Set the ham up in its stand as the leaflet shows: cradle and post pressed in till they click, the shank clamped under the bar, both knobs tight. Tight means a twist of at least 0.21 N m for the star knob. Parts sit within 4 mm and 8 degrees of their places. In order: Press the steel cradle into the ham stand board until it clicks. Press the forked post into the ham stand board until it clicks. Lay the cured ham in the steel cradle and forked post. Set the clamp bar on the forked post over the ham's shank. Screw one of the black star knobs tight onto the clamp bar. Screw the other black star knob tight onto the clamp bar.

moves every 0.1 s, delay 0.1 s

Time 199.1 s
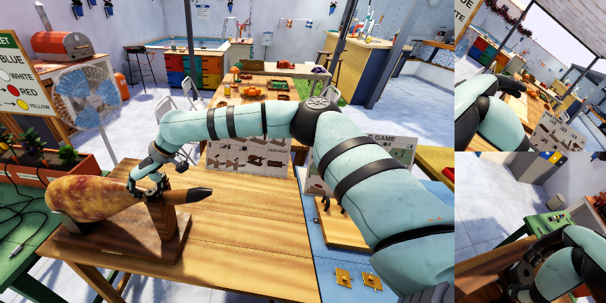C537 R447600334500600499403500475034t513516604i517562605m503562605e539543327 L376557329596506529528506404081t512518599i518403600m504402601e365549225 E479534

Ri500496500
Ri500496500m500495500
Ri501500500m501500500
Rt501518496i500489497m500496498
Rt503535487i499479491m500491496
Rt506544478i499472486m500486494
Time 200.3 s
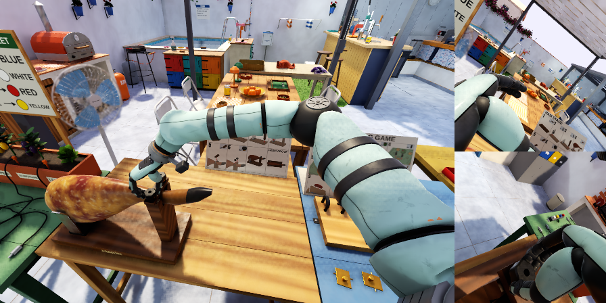C537 R447600334500600499403500475022t512519604i517555605m503553604e539543327 L376557329596506529528506404081t512518599i518403600m504402601e365549225 E479534

R501498499500512500500t504535485i499477490m501491496e499486498
R501499498501518500500t504532488i498479492m500492497
R501498498501519500500t505530489i497480492m500492497
R501498499500519500500t506529490i498481493m500492497
R501499500500519500500t506528490i501481493
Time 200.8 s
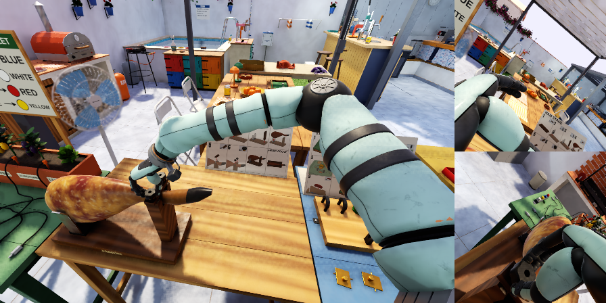C537 R447601335500600500400500502023t511519604i517555605m503554604e539534325 L376557329596506529528506404081t512518599i518403600m504402601e364549225 E479534

R501498499500514500500
R501498498500507500500t506529490
Rt506531489i497480492m501491497
Rt507532488
hold
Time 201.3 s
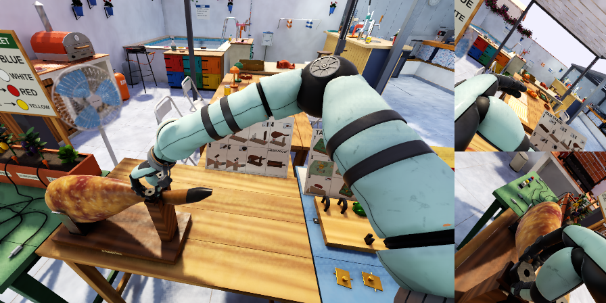C537 R447601334500600500402500519022t511519604i520554605m503554605e536525322 L376557329596506529528506404081t512518599i518403600m504402601e365549225 E479534

R501499499500504500500m500491496
R501499498500512500500t506531488e485479488
R501499498500517500500
R501499498500519500500
R501498498500519499500e478480481
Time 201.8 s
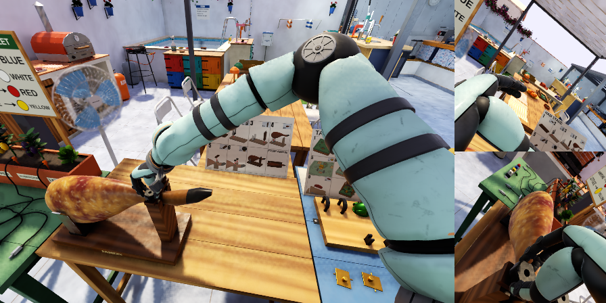C537 R447601335499600499407500537022t512519604i519554605m503554604e531518317 L376557329596506529528506404081t512518599i518403600m504402601e365549225 E479534

R501498498501519499500e486491489
R501498498501515500500
hold
R501498498500502500500t507531488i497480491
hold
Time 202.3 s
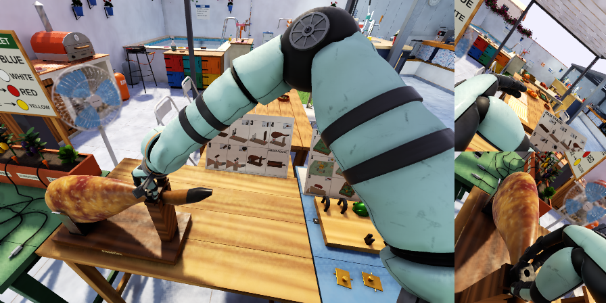C537 R447601335500600500419500558022t512519604i519554605m503554604e525512311 L376557329596506529528506404081t512518599i518403600m504402601e365549225 E479534

hold
Rt503517496i502488497m501496499
Rt498500500i504498500m500501500
Rt498499500i503500500m500502500
R501499497t498499500i501501500m500502500
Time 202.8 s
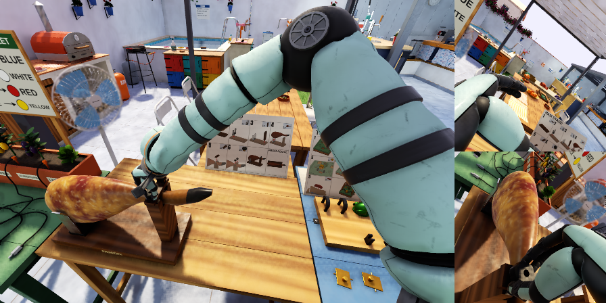C537 R447601335500600500419500559025t513517605i517556606m503555605e524512311 L376557329596506529528506404081t512518599i518403600m504402601e365549225 E479534

Rt499499500i501502500m500502500
Rt500498500i501502500m500502500
Rt500497500i500505500m501505500
Rt500499500m501506500
Rt500501500m501504500
